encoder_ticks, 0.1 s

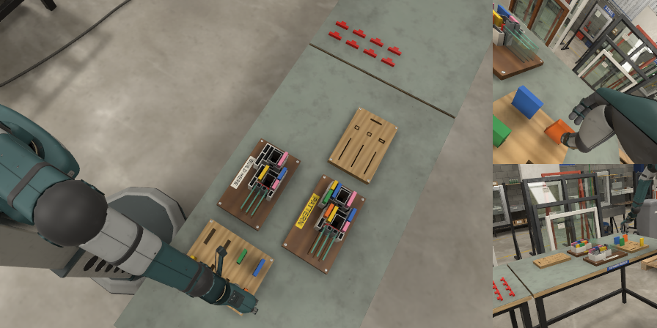R joints 88 63 93 -13 1, 93 -612 951, 1 0 -100, 2 -100 0, 27, tips 15 26 125, 21 68 126, 4 68 126. Torso joints 862. Base. Camera 126 -583 1960, 29 17 -94, 54 -84 2
3054,2762,3105,1904,2058,27,15,26,125,21,68,126,4,68,126,862,0,0,2048

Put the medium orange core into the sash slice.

3051,2783,3090,1900,2055,28,15,25,124,21,68,126,4,68,126,862,0,0,2048
